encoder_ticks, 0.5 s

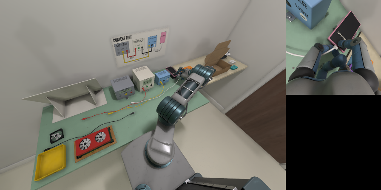R joints 47 26 64 61 -49 32 53, 538 -561 49, 66 3 -75, 0 -100 -5, 0, tips 0 -10 158, 33 0 157, 0 6 155, 23 0 98. Torso joints 591. Base. Head -28 51. Camera 7 128 737, 55 -29 -78, -46 -89 0
2582,2349,2772,2747,1492,2408,2651,0,0,-10,158,33,0,157,0,6,155,23,0,98,591,0,0,2048,1734,2633

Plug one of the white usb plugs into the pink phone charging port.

2582,2347,2773,2745,1492,2407,2653,0,0,-9,157,33,0,157,0,3,153,23,0,98,591,0,0,2048,1735,2633
